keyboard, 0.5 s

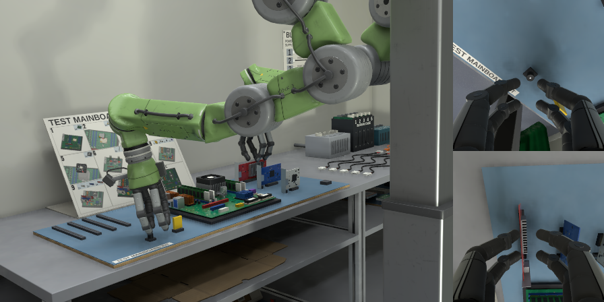R 84 307 1732, 0 100 0, 70 0 -71, 23, tips 19 -20 147, 18 19 147, -18 19 147, -18 -20 147. L -170 350 1167, 20 98 0, 1 0 100, 24, tips 18 20 147, 18 -20 147, -18 -20 147, -18 20 147. Base. Camera 1258, -1 16 99, 100 4 0

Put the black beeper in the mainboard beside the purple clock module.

R> x1 L> a1 f16 w3
